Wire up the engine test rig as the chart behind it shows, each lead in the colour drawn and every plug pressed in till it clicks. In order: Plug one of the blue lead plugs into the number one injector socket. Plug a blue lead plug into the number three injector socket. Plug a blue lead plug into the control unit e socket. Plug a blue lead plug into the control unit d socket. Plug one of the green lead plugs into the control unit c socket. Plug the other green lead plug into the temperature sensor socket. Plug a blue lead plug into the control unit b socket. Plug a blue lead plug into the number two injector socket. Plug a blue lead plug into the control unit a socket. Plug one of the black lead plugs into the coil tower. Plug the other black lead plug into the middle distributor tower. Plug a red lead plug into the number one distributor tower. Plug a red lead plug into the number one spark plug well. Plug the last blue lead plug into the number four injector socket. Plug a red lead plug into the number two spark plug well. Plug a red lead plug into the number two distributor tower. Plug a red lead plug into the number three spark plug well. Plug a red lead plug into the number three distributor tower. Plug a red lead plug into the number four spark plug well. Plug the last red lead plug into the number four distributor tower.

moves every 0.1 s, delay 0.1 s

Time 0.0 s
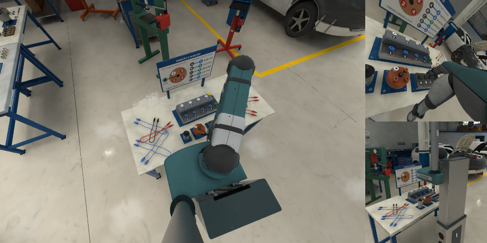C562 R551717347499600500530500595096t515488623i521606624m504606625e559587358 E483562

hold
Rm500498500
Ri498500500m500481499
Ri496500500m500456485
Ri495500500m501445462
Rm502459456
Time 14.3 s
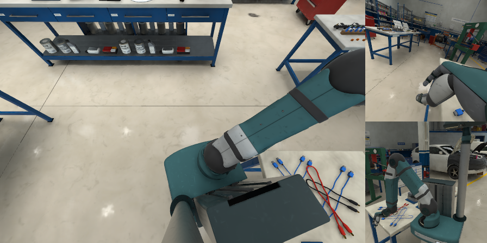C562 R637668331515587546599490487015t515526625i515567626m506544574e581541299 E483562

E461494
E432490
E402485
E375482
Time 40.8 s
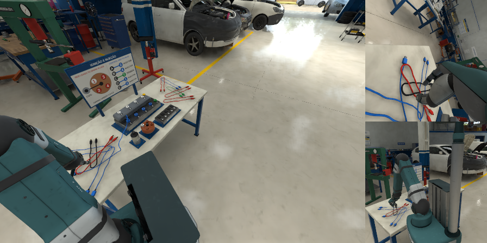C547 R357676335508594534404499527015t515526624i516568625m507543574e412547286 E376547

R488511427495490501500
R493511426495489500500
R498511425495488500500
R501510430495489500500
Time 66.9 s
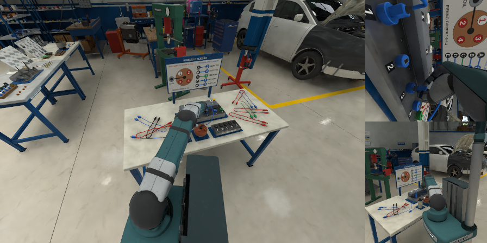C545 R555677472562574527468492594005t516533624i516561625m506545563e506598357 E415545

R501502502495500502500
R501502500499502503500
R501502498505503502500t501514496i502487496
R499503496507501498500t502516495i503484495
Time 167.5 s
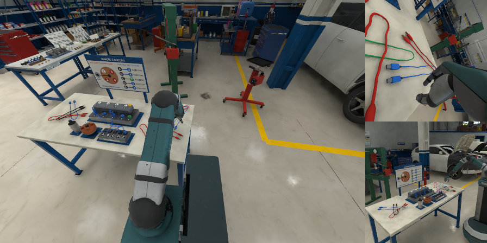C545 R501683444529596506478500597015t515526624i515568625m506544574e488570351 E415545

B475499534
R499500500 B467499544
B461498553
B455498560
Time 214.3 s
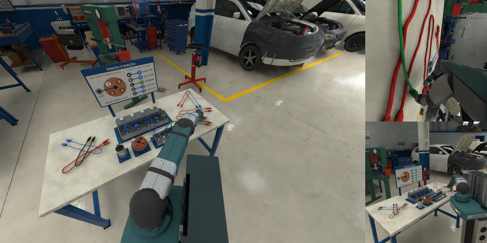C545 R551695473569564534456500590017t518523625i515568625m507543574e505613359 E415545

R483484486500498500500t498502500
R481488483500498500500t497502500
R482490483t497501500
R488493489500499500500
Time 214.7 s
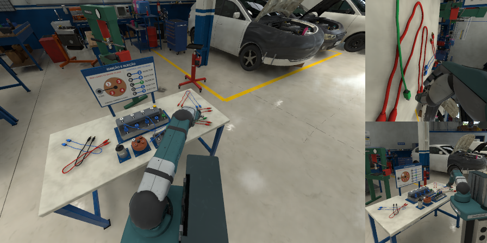C545 R543688466568564536454500589015t516526625i515568625m507543574e502596358 E415545

hold
hold
hold
hold
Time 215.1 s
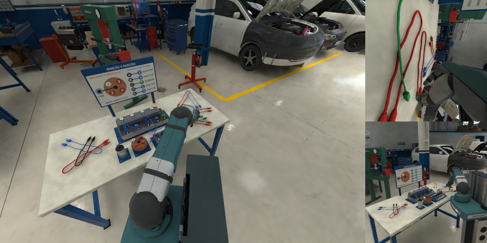C545 R542688465568564536453500588015t515526625i515568625m507543574e502594358 E415545

hold
R504498494498502503500t500504499i500499500
R507496489497504506500t500512497i501491498m500500498
R506496491497504505500t500504499i501498500m499500500
Rt501511497i502490498m500500498
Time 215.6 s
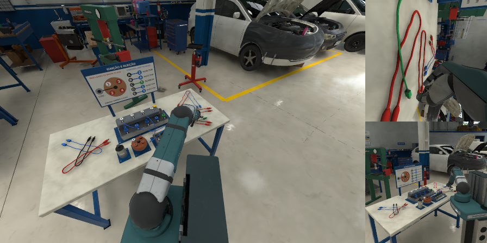C545 R544687463566568532457500590006t515532623i516564624m507543573e503591357 E415545

R500500499t500499501i500501501m500500501
Rt501507498i501492498m500500498
Rt499492502i498505502m500500502
R502502501
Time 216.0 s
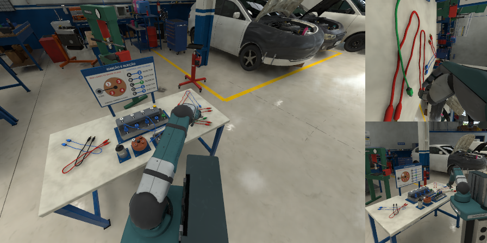C545 R544686462566569531457500590001t516536623i517561624m506543573e503591357 E415545

R512511509500501500500
R521520517501502499500
R522524517
R515522512500501500500
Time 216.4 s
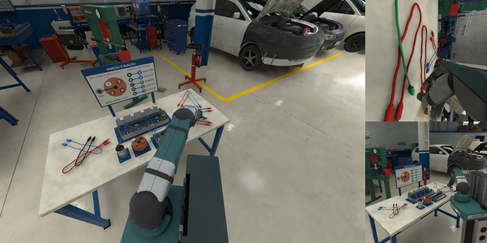C545 R549691466566569530459500591010t515529624i515565626m506543574e505599358 E415545

R507518506500501500500
R503515502
R502512501
R501510501
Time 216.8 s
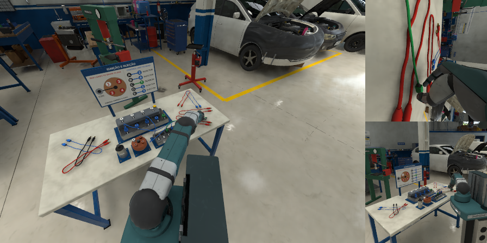C545 R553699469567569529460501592011t515529624i515565626m506543574e506612359 E415545

hold
hold
hold
Rt501505500i501494500
R500500500
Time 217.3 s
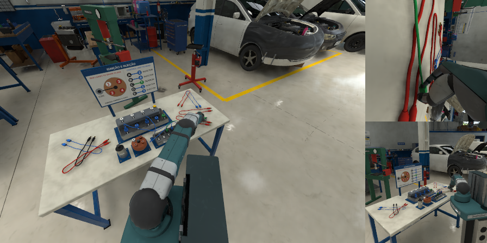C545 R553701469567568529460500592011t515529624i515565626m506543574e506614359 E415545

Rt500505500i501493499
R500499499t500504500i501492499
Rt500504500
R500499500t500502499i500497499
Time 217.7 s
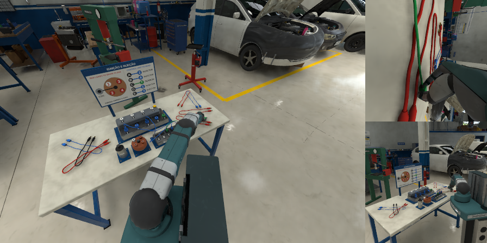C545 R553701469567569529460500592003t515533624i516559626m506543574e506613359 E415545

Rt501507498i501494498m500500498
Rm500500497
Rt501508498i501493498m500500497
Rm500500497
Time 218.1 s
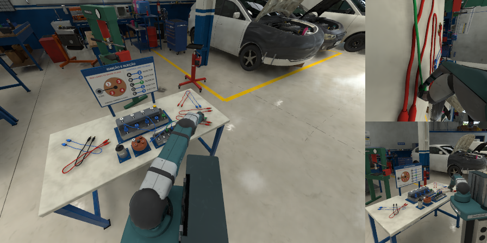C545 R553701469567569529460500592002t515534624i516558626m506544573e506613359 E415545

Rm500500497
Rm500500497
hold
Rm500500497
Rt501509497i502491497m500500497
Rt501512496i502488496m500500497
R500499500t501512496m500500497
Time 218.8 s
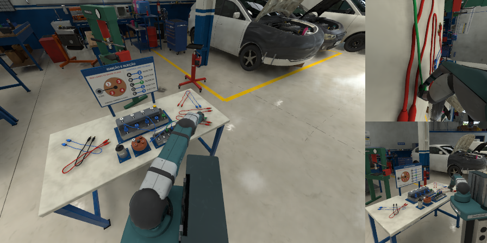C545 R553701469567569529460500592002t515534624i516558626m507544567e506613359 E415545

R500498500t501512496i502487495
R500497500m500501498
R500494500
R500490499
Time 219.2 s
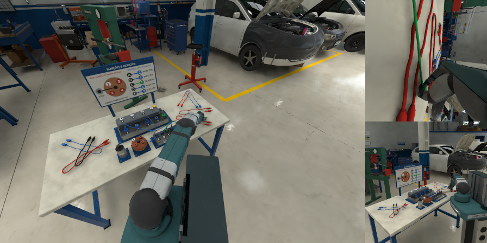C545 R553700469567569529460500592001t515535624i516557625m507544564e506613359 E415545

R500483499
R500477500
R500473500
R500472500
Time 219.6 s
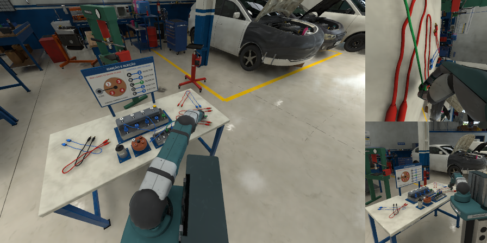C545 R553692469567568529460500592002t515535624i516557625m507545563e506604359 E415545

R500480500
hold
hold
hold
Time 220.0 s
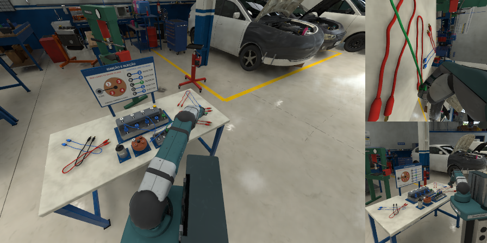C545 R553686469567569529460500592002t515535624i516557625m507545563e506600358 E415545

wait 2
R497496498503505508500
R495493497505511515500
R493490496506514519500
R493492495506514520500m500500499
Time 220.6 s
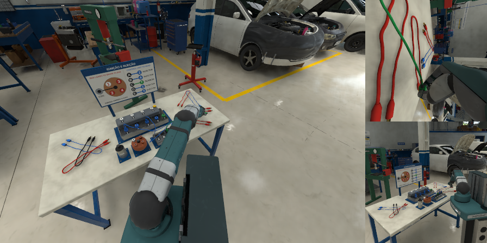C545 R552685468562574527467493594002t515535624i516557625m507545563e506598358 E415545

R493492495506514520500
R493493495506514519500t502513496
R494491495506514519500
R494492495506514519500
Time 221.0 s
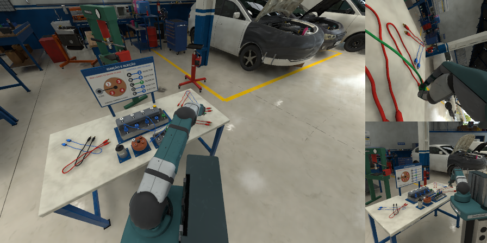C545 R548682466544587524490479597002t515535624i516557625m507545563e505593356 E415545

R493492495505514519500
R493493495505514519500
R494493494506514519500
R494493494506515519500
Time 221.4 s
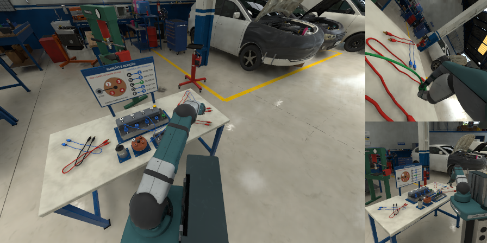C545 R545679464524594524516472595002t516534624i516557625m507545562e505588355 E415545

R494493494506515519500
R493494494506515519500
R493493494506514519500
R493493494505514519500
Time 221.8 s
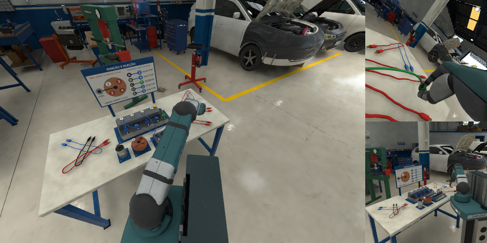C545 R541676462501595531547472584002t516534624i516557625m507545562e505582353 E415545

R493493494505514519500
R493494494506515519500
R493494494506515519500
R493494494506515519500
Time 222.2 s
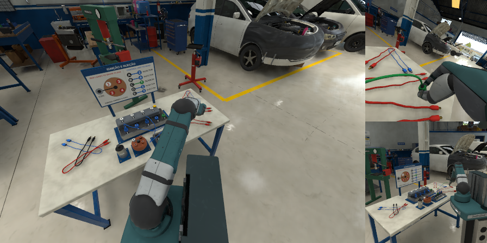C545 R537673460483590541569481570002t516534624i516557625m507545562e504578351 E415545

R493495493505514518500
R492494493505514518500
R492495493505515519500
R492494494505514518500
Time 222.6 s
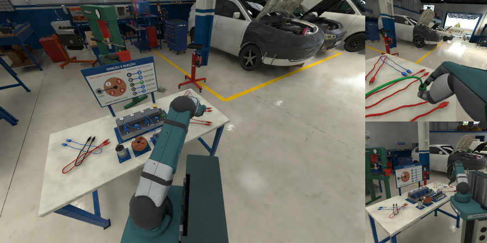C545 R534671457470580552585497553002t516534624i516557625m507545562e503574349 E415545

R495497496503509511500
hold
hold
R500500500500500500500
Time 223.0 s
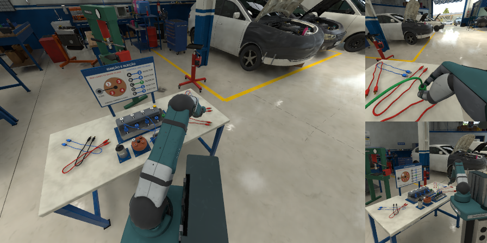C545 R532669456466574558590507543002t516534624i516557625m507545562e502572349 E415545

hold
hold
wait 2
B501500500
B507500501
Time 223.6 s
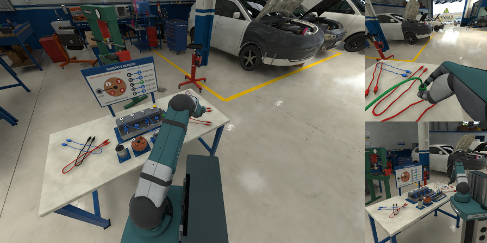C545 R532669456466574558590507543002t516534624i516557625m507545562e502572349 E415545

B519500503
B533500508
B546501516
B556502519
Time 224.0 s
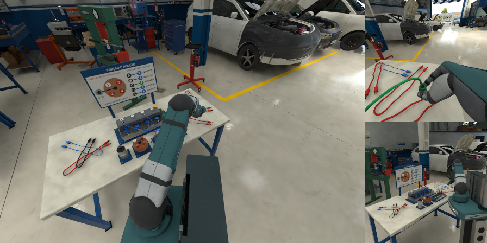C545 R531669456466574558590507544002t516534624i516557625m507545562e498572349 E415545

B562502519
R500499500 B566503517
B566503516
B563503514
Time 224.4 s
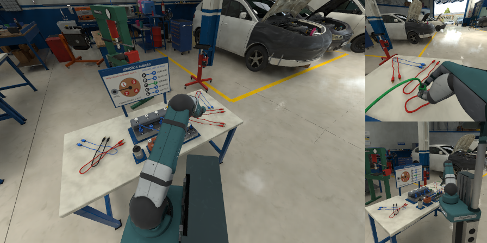C545 R532669456466574558590507543002t516534624i516557625m507545562e502572349 E415545

B556503510
B547503507
B535502504
B521502500
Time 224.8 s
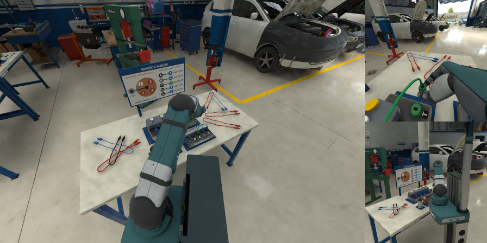C545 R532669456466574558590507543002t516534624i516557625m507545562e501572349 E415545

hold
hold
hold
hold
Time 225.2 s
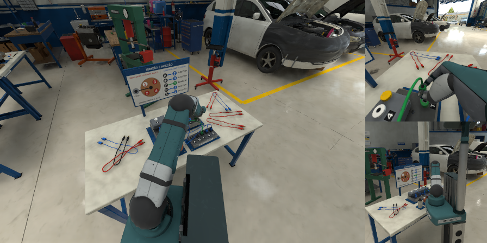C545 R532669456466574559590507543002t516534624i516557625m507545562e502572349 E415545

hold
hold
R501492499 B500500500
R500484498
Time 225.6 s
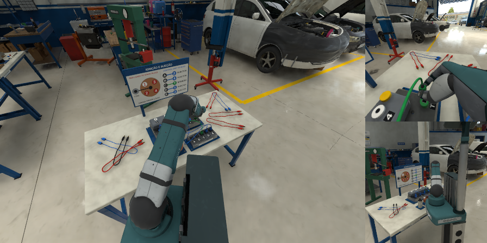C545 R532669456466574558590507543002t516534624i516557625m507545562e502572348 E415545

R500486498501501500500
hold
R500501500500500500500
hold
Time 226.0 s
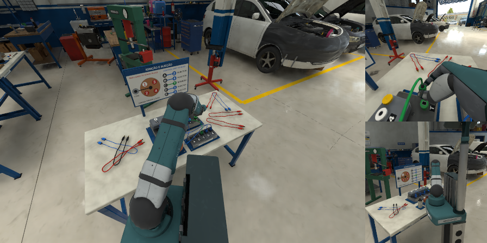C545 R532665456466573559590507543002t516534624i516557625m507545562e501570347 E415545

hold
hold
hold
R500510500
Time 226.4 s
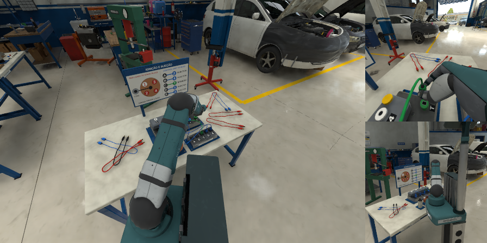C545 R532665456466573559590507543002t516534624i516557625m507545562e501570347 E415545

R500520500
R501526501
R501525501
R500518500500500500500
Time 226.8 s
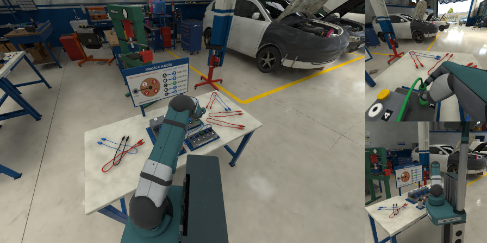C545 R532673456466573559590507543002t516534624i516557625m507545562e502574349 E415545

R500510500
R500506500
R500504500
R500504500
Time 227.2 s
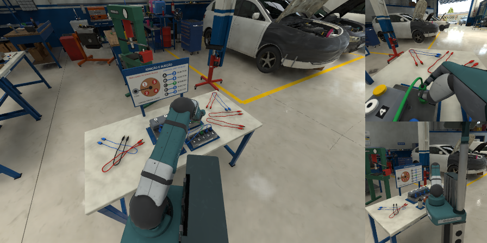C545 R532677456466573559590507543002t516534624i516557625m507545562e503577351 E415545

R500504500499500500500t502513496i501489496
R501503501497500501500
R501503501495500502500t502516495i502486495
R501504500499502502500t502519494i503484494
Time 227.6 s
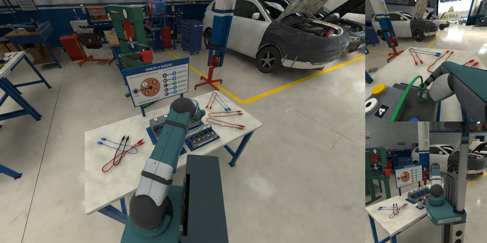C545 R532678457465575557590509543001t517534624i516557625m507545562e503578352 E415545

R500505498504503502500t502521492i504481492
R500505497506500498500t502523491i504478491
R499505499505496493500t501525489i502475488
R499504502499494493500t500526489i500473487
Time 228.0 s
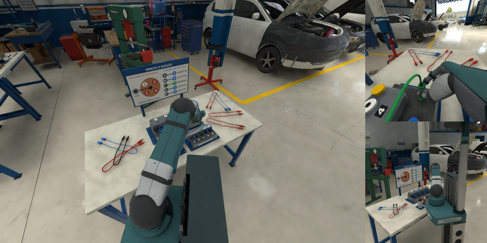C545 R532679456467572561590504544000t518536624i518557626m507545562e503578352 E415545

R499503503494494495500t501526489i503474487
R499503502495497498500t501525489
R500505500499501501500
R500505500500502502500
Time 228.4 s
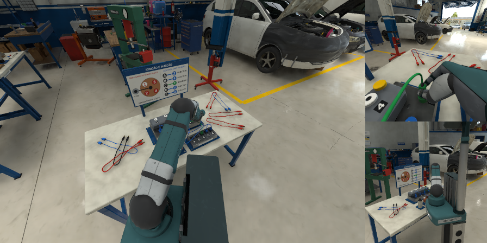C545 R532679457467576557588503547000t518536624i516557626m507545562e503579352 E415545

hold
hold
hold
R500506499t502529487i506471485
R499508498t502529486i506470484
